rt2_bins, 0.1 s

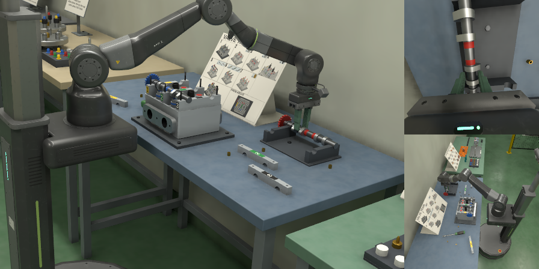R 700 -329 61, 0 0 -100, -100 2 0, 30. Base. Camera -646 -1530 695, 57 74 -36, 81 -59 5

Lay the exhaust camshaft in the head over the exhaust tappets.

0 128 128 124 128 128 128 186 128 128 128
